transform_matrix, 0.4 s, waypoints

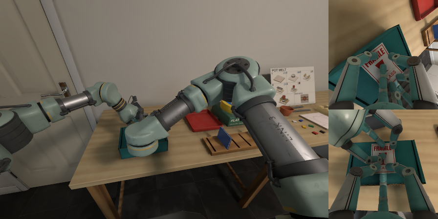R 529 9 100, 75 4 -66, -31 -86 -41, 14, tips 0 -15 146, 13 7 147, -14 8 146. L 600 6 91, 5 -53 -84, 3 -84 54, 27, tips 0 22 146, 19 -11 147, -18 -11 146. Camera 114 -15 482, 84 -15 -52, -18 -98 0
right matrix: 0.578 -0.313 0.754 0.529 -0.511 -0.859 0.036 0.009 0.636 -0.405 -0.656 0.100; gripper: 0.014; thumb: 0.000 -0.015 0.146; index: 0.013 0.007 0.147; middle: -0.014 0.008 0.146
left matrix: 0.998 0.027 0.050 0.600 0.050 -0.844 -0.534 0.006 0.028 0.536 -0.844 0.091; gripper: 0.027; thumb: 0.000 0.022 0.146; index: 0.019 -0.011 0.147; middle: -0.018 -0.011 0.146

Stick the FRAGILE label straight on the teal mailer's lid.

right matrix: 0.599 -0.326 0.731 0.523 -0.508 -0.860 0.033 0.008 0.618 -0.391 -0.682 0.100; gripper: 0.015
left matrix: 0.998 0.029 0.047 0.600 0.050 -0.845 -0.532 0.006 0.025 0.534 -0.845 0.088; gripper: 0.038; thumb: 0.000 0.022 0.147; index: 0.022 -0.013 0.148; middle: -0.026 -0.019 0.149
